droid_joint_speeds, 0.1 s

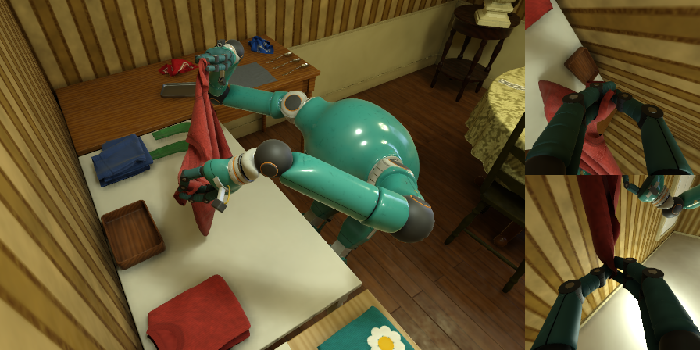R joints 88 74 12 128 72 -50 -53, 460 -157 535, 66 69 30, -72 69 0, 0, tips 0 -7 146, 12 5 147, -12 5 147. L joints 154 74 -88 85 -65 54 13, 649 106 402, 61 -57 -55, 50 -26 83, 0, tips 0 3 145, 12 -4 147, -12 -5 148. Torso joints 314. Base. Camera 764 636 958, -36 -61 -71, -86 51 -1

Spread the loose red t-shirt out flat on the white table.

[0.00, 0.00, 0.00, 0.00, 0.00, 0.00, 0.00, 1.00, 0.000, 0.000, 0.000, 0.000, 0.000, 0.000, 0.000, 0.000, 0.000, 0.00, 0.00, 0.00, 0.00, 0.00, 0.00, 0.00, 1.00, 0.000, 0.000, 0.000, 0.000, 0.000, 0.000, 0.000, 0.000, 0.000, 0.000, 0.000, 0.000, 0.00]
